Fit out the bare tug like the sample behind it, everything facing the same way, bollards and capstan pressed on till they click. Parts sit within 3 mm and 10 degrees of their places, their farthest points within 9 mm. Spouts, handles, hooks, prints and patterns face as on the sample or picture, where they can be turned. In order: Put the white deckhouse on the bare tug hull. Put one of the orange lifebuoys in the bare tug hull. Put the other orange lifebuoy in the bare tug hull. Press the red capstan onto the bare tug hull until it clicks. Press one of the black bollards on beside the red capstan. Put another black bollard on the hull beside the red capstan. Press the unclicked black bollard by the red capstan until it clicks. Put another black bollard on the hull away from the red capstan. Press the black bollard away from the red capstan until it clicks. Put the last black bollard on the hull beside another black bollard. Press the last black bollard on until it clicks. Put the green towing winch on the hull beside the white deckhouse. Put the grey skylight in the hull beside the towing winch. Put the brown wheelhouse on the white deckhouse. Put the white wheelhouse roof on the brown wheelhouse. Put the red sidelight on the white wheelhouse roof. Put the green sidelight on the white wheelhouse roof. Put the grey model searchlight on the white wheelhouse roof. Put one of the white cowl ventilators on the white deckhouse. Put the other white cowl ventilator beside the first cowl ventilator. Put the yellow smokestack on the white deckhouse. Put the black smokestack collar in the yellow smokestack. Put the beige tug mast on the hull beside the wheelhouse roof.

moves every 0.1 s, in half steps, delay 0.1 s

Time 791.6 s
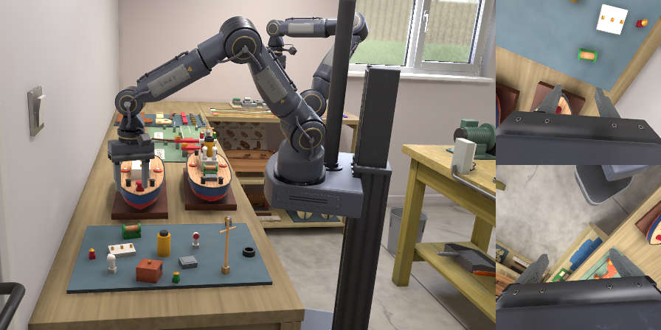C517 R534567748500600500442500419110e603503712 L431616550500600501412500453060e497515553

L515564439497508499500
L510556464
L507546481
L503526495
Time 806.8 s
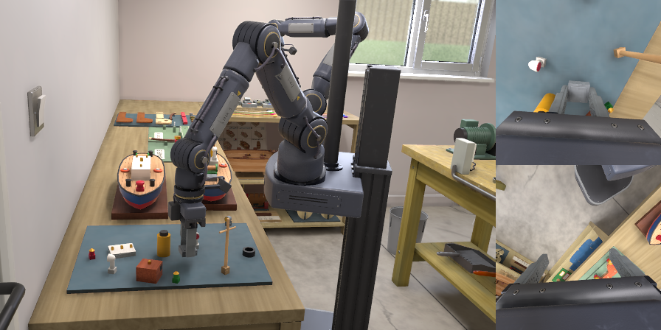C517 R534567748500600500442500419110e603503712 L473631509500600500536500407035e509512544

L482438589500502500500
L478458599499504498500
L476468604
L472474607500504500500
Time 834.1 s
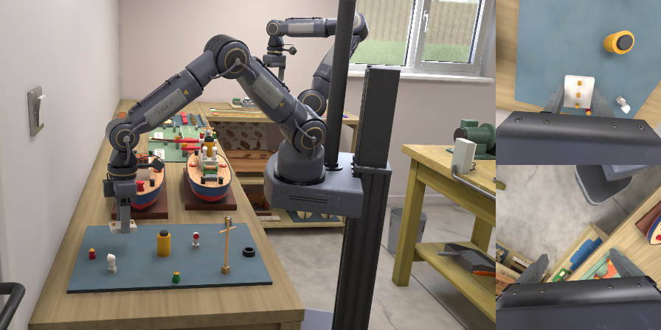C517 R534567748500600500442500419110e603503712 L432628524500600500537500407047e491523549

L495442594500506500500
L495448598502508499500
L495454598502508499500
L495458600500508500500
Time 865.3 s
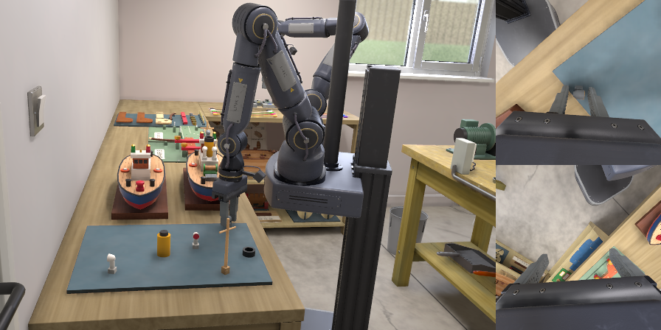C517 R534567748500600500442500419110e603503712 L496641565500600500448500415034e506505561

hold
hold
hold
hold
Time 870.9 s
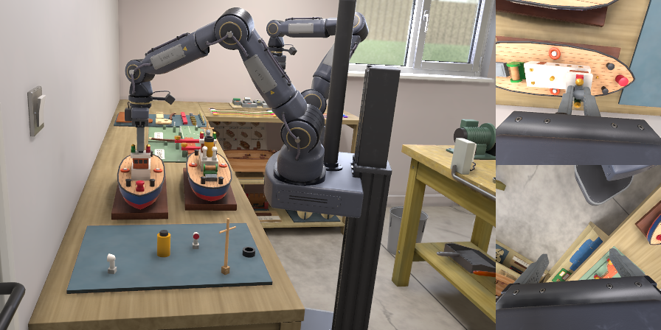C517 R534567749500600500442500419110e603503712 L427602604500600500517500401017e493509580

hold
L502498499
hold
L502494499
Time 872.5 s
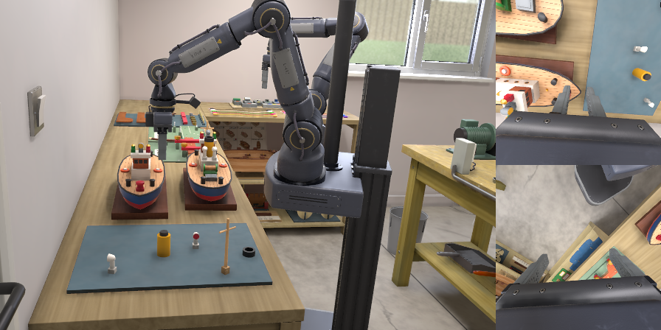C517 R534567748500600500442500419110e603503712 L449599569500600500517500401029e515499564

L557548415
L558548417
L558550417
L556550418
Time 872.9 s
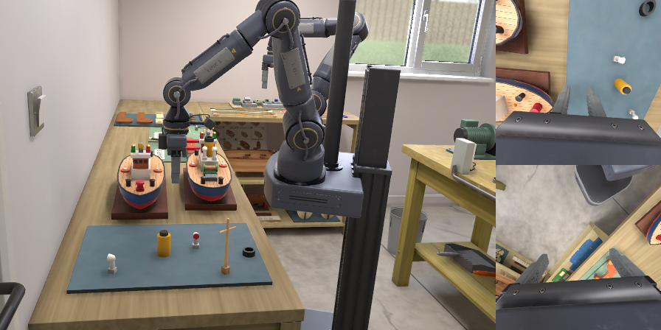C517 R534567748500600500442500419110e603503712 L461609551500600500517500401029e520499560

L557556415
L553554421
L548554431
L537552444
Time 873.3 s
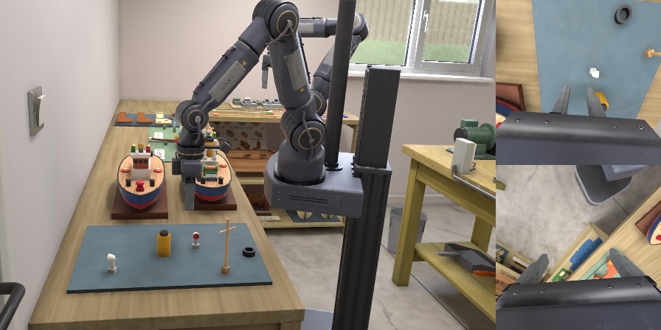C517 R534567748500600500442500419110e603503712 L473622533500600500517500401029e517502554

L526544463
L516534476
L508518491
L501506497
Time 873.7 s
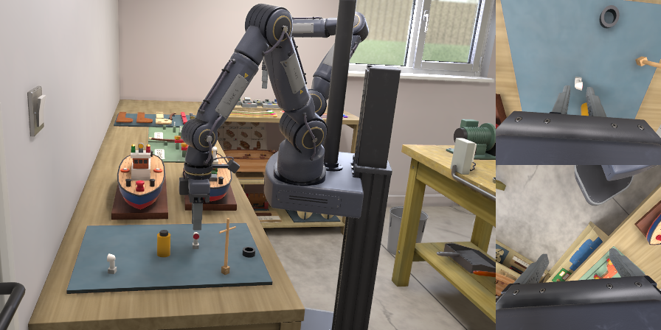C517 R534567748500600500442500419110e603503712 L476629527500600500517500401029e514505551

hold
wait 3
L501498502
hold
hold
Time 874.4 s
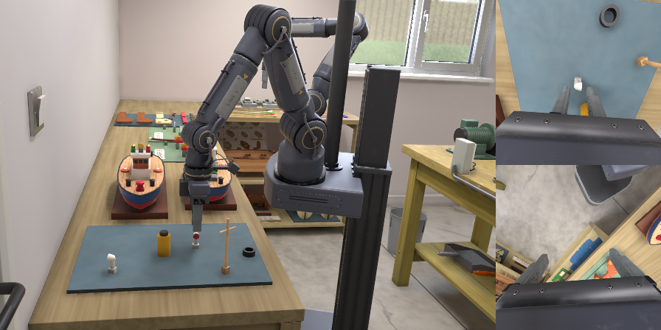C517 R534567748500600500442500419110e603503712 L476629527500600500517500401029e514506551

L501500502
hold
hold
L500518500
L500536500
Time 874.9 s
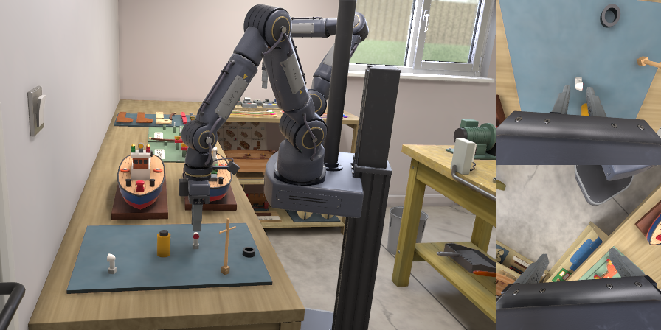C517 R534567748500600500442500419110e603503712 L476629527500600500517500401029e514506551

L500546500
L502544499
L503536501
L502526499
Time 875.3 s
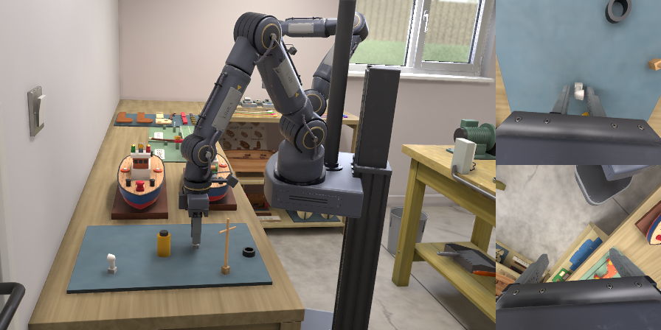C517 R534567748500600500442500419110e603503712 L476639527500600500517500401029e508510548

L500516500
L500510500
hold
hold
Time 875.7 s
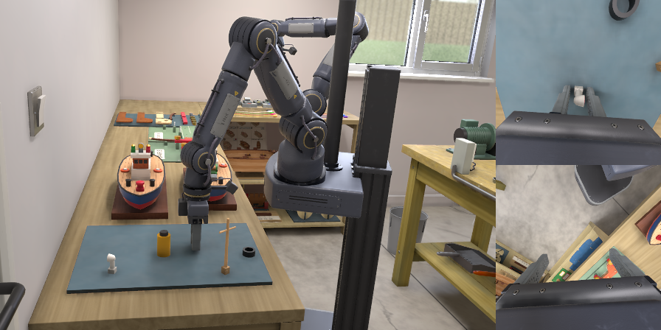C517 R534567748500600500442500419110e603503712 L476642527500600500517500401029e505513546

L503500501500500500471
hold
hold
hold
hold
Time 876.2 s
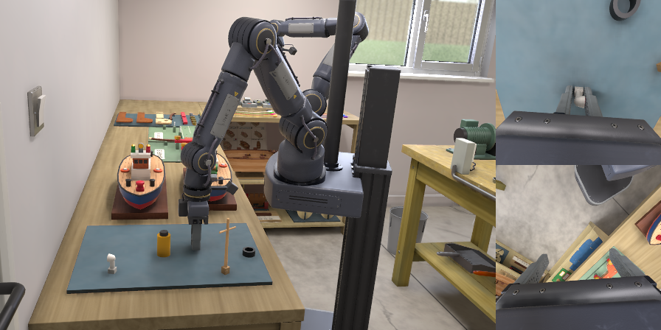C517 R534567748500600500442500419110e603503712 L476642528500600500517500401015e505513546

hold
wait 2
L501482502
L499462511
L499446536
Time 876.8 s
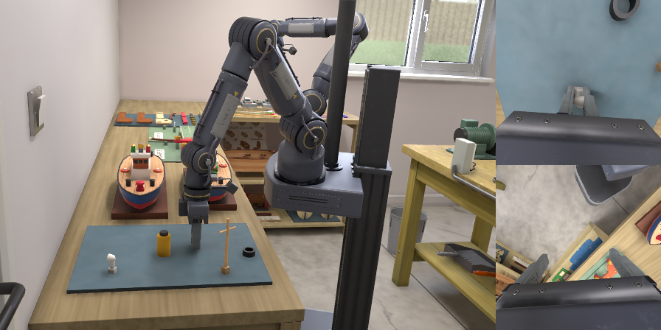C517 R534567748500600500442500419110e603503712 L476641528500600500517500401014e505513547

L497442566
L494448588
L488456598
L485464601
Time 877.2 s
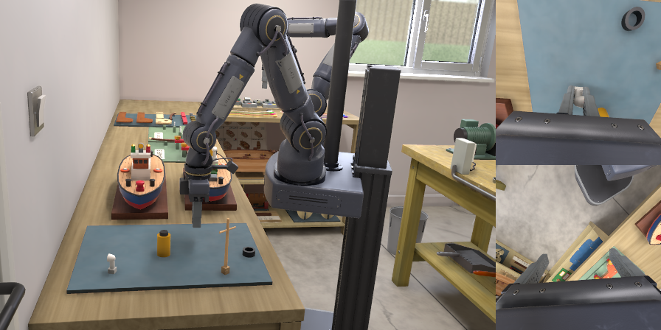C517 R534567748500600500442500419110e603503712 L475630539500600500517500401014e512504555

L481468600
L477468601
L473468603
L469470602
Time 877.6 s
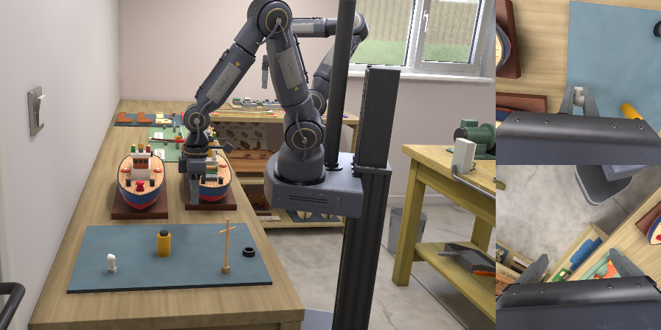C517 R534567748500600500442500419110e603503712 L471623563500600499517499401014e515499565

L466472599
L461472596
L456474595
L452474595
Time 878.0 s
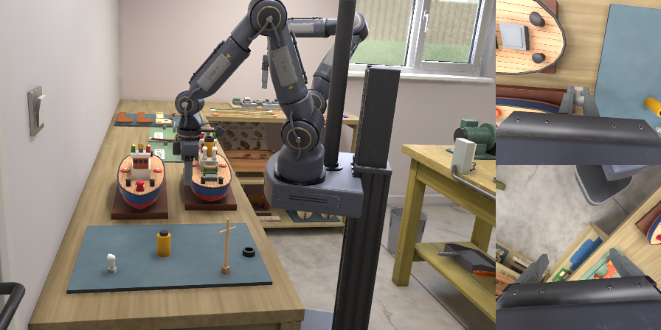C517 R534567749500600500442500419110e603503712 L464617581500600499517499401014e513499570

L449474591
L446474588
L443476587
L438478584
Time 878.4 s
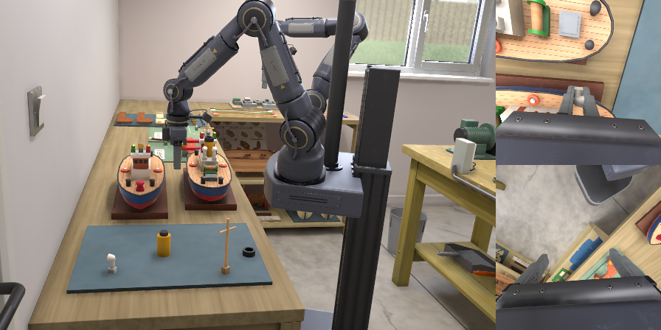C517 R534567749500600500442500419110e603503712 L454612600500600500517499401014e507500579

L434478583
L429478581
L429482574
L433490567
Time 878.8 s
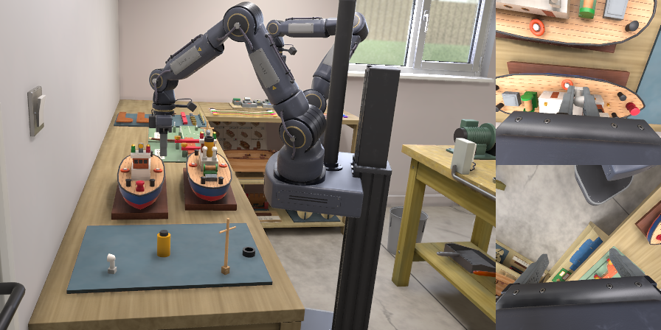C517 R534567749500600500442500419110e603503712 L438607620501600500517499401014e495507592

L443498553
L459508538
L475514520
L490512507
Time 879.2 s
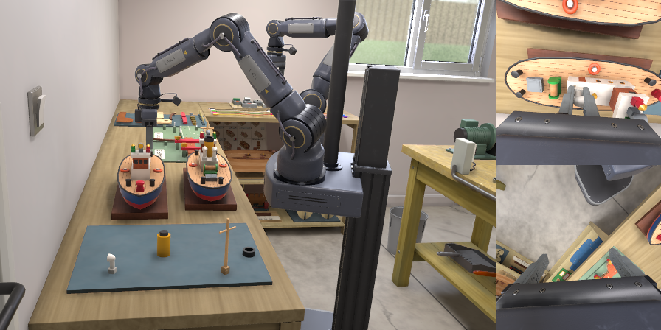C517 R534567749500600500442500419110e603503712 L428608631501600500517500401014e489513599

hold
hold
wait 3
L503498495
hold
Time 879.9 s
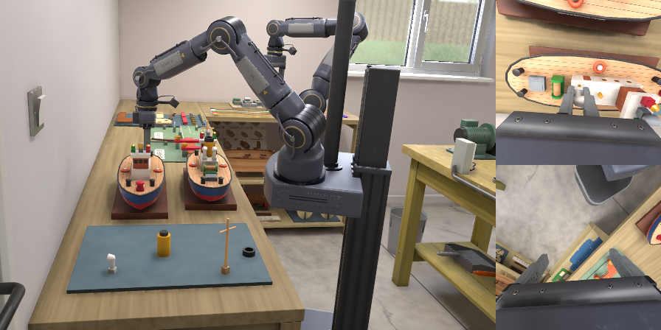C517 R534567749500600500442500419110e603503712 L427609631500600500517500401014e488514599

hold
hold
L501506497503500501500
L501514497504500501500
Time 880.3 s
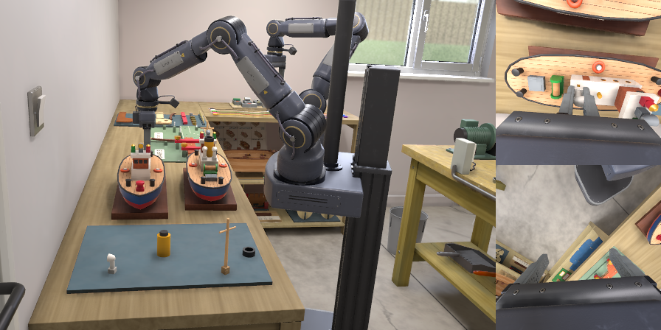C517 R534567749500600500442500419110e603503712 L427609631500600500517500401014e488514599

L501516497
L502516499
L502514499
L501512497
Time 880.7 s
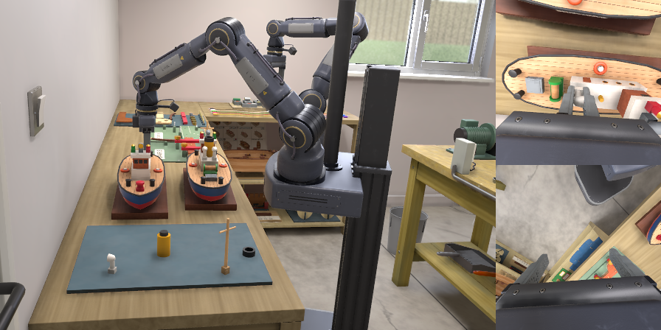C517 R534567749500600500442500419110e603503712 L427612631500600502517502401014e487514598

L501508497
L501508497
L501508497
L501508497
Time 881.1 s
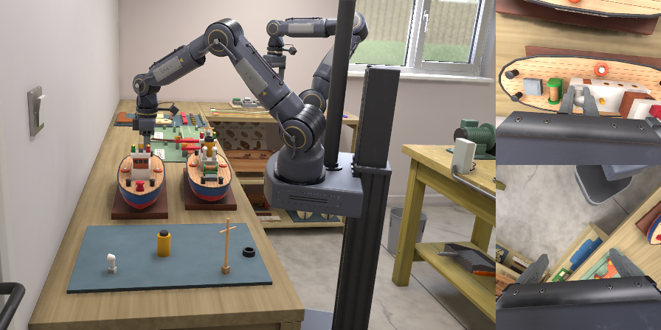C517 R534567749500600500442500419110e603503712 L427614631500600502517502401014e487515599

hold
hold
L502502499
L501500497500500500512
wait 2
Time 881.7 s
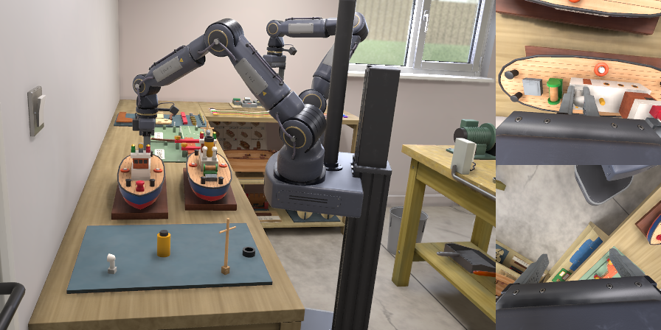C517 R534567749500600500442500419110e603503712 L427615631500600502517502401014e486515599

hold
L502498499
hold
L502494499
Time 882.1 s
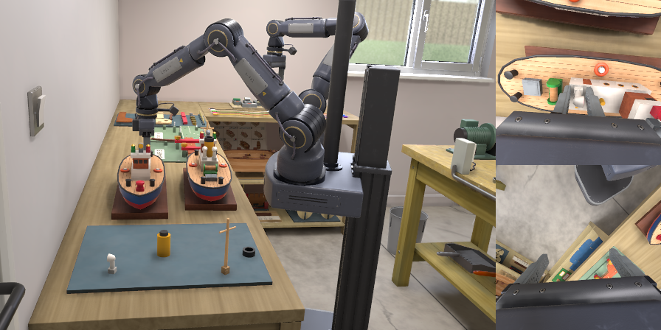C517 R534567749500600500442500419110e603503712 L427615631500600502517502401026e486515599

L501484497
L501468497
L501446497
L503428495
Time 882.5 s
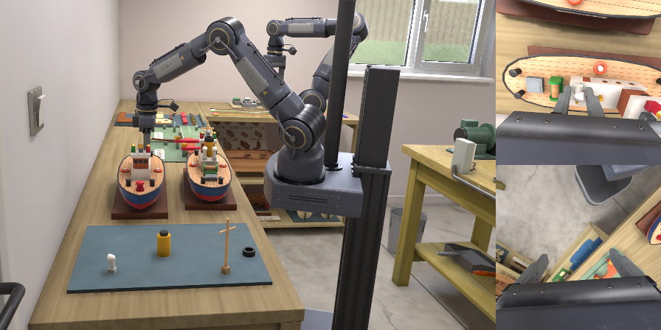C517 R534567749500600500442500419110e603503712 L427610631500600502517502401026e488514598

L506412479500502500500
L512408459500506500505
L517426428500518500500
L521452406498530501500
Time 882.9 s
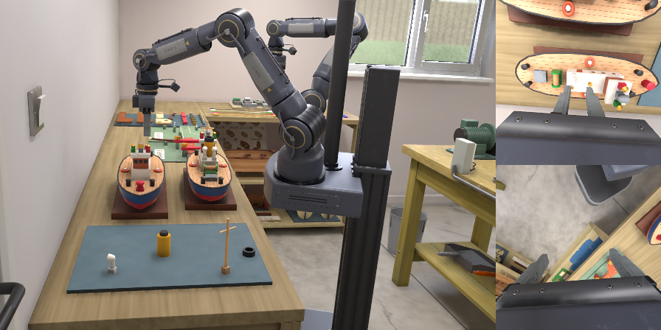C517 R534567749500600500442500419110e603503712 L428593625500600502514502401026e494508594

L521478393498536501500
L522496395498538501500
L519508398500538500500
L517514405500538500500
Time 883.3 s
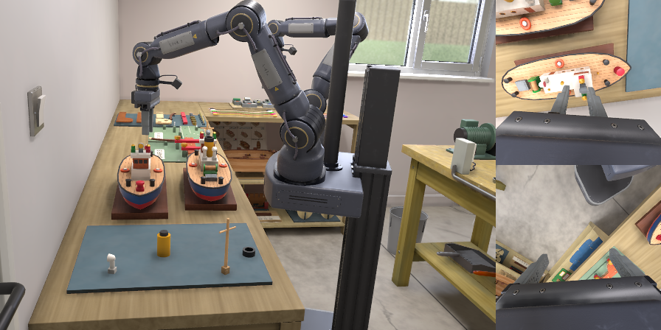C517 R534567749500600500442500419110e603503712 L432589604499600501488501401031e501503581

L515518405497540499500
L515520407497540499500
L512522410498540501500
L512522410498540501500
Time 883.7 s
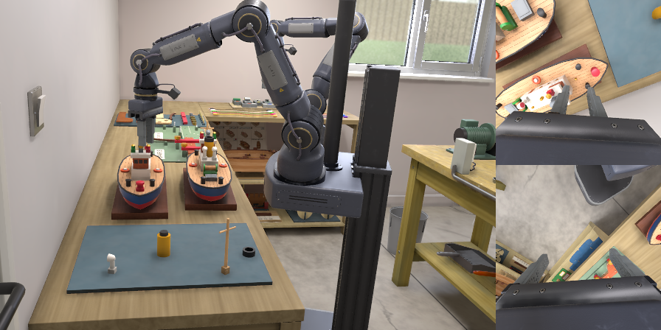C517 R534567749500600500442500419110e603503712 L434594585500600501461501408031e504503572

L511522415498538501500
L509524414500538500500
L507522416500540500500
L506524417500540500500
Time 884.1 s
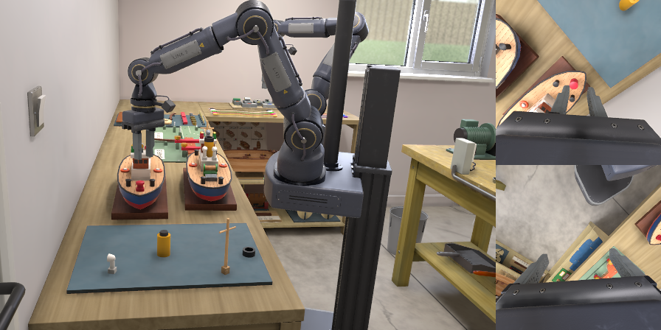C517 R534567749500600500442500419110e603503712 L436599567500600500437500422031e505504565

L506524417500540500500
L505526415500540500500
L505526415498540501500
L503526415498538501500
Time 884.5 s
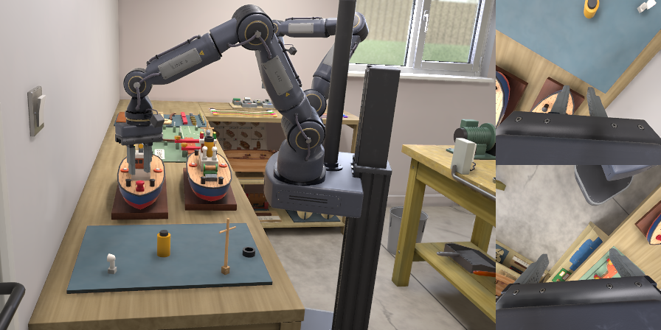C517 R534567748500600500442500419110e603503712 L436605548500600500416501446031e504508557

L502528413500538500500
L502528411501538502500
L499530410501540502500
L499530408498540501500
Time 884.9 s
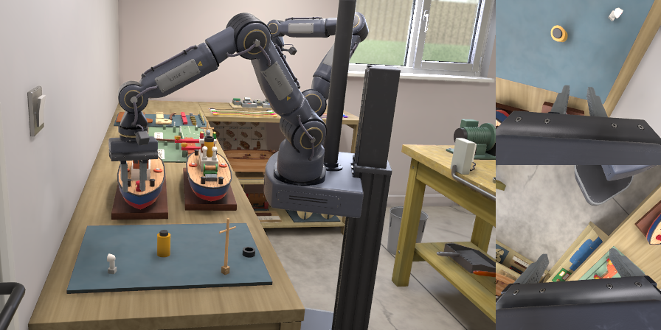C517 R534567748500600500442500419110e603503712 L436611529500600501404500471031e501514549

L498532404498540501500
L496534401500540500500
L496538399500538500500
L493542397500536500500
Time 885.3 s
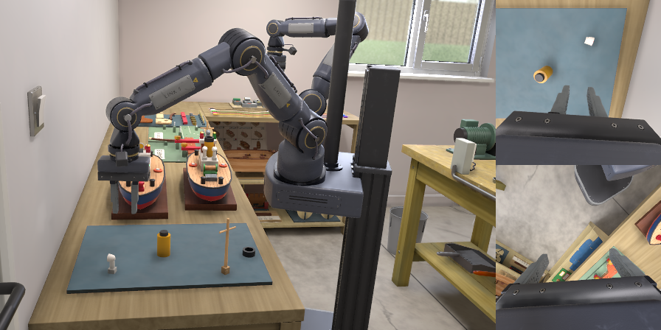C517 R534567748500600500442500419110e603503712 L435617512501600500400501495031e499521542

L492542408499530503500
L493542425499522503500
L497538449498512501500
L498528473
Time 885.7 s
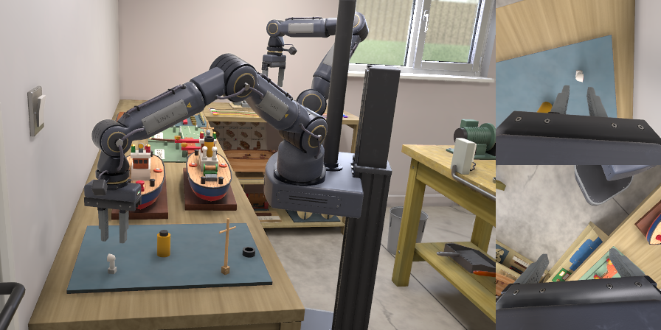C517 R534567748500600500442500419110e603503712 L433627493500600500401500515031e494538532

L499516490
hold
hold
hold
hold
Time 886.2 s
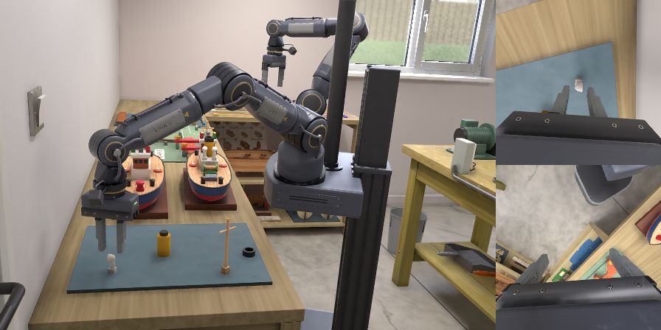C517 R534567748500600500442500419110e603503712 L433629492500600500401500515031e493540532

hold
L501496504
hold
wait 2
L503518501
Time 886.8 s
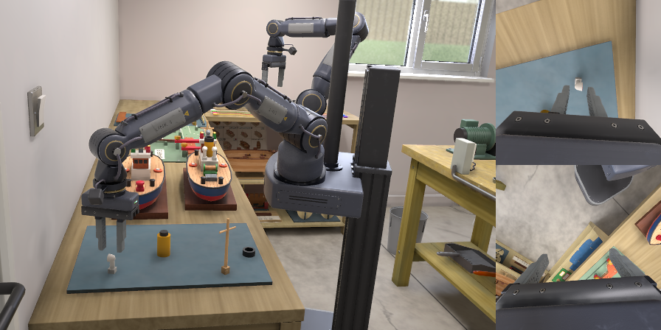C517 R534567748500600500442500419110e603503712 L433629492500600500401500515031e493540532

L503538501
L503546501
L502540499
L503534501
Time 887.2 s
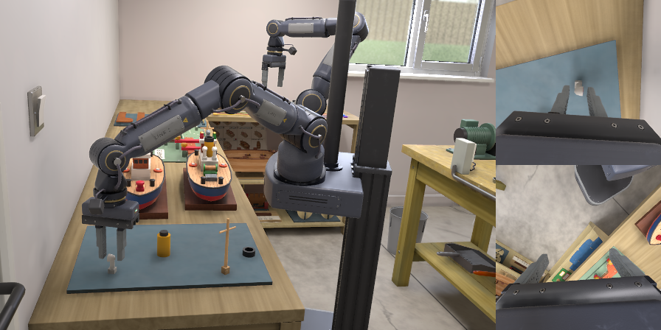C517 R534567748500600500442500419110e603503712 L433636492500600500401500515031e491544531

L503526501
L503518501
L503510501
L500502500
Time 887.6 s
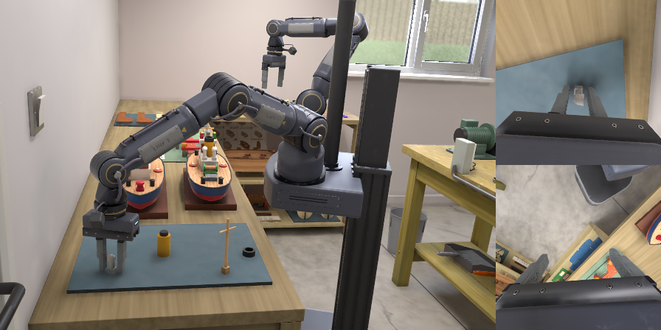C517 R534567748500600500442500419110e603503712 L433642492500600500401500515031e491547530

hold
hold
L503498501501500502469
hold
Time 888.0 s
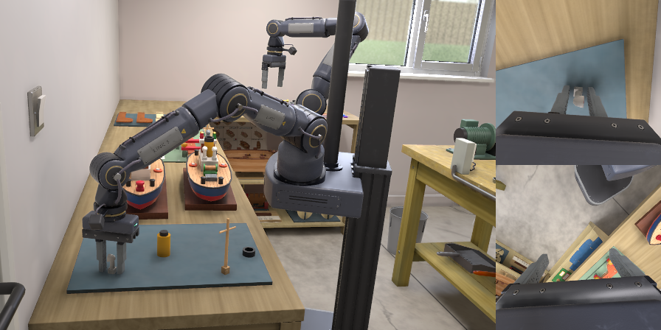C517 R534567748500600500442500419110e603503712 L433642492500600500401500515031e491547530

L503498501500500500500
hold
hold
hold
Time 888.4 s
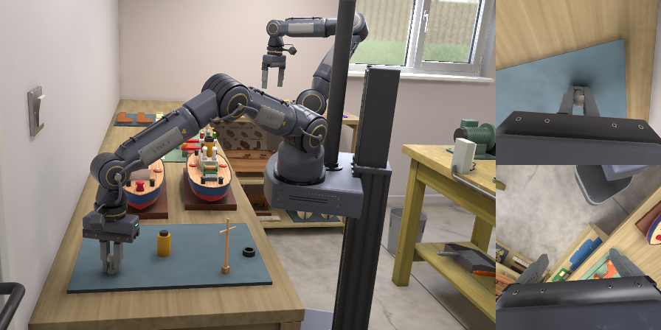C517 R534567748500600500442500419110e603503712 L433642492500600500401500515015e491547530

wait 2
L501478504
L497458511
L485436534500494500500
L476426558500486500500
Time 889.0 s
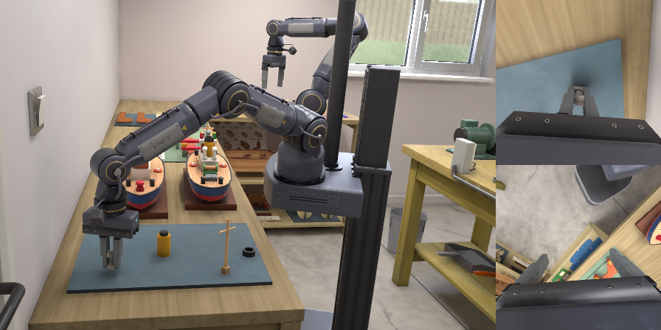C517 R534567748500600500442500419110e603503712 L432638493500600500401500515014e491544531

L467422577500476500500
L467428588500470500500
L466436594502466499500
L465438597502462499500
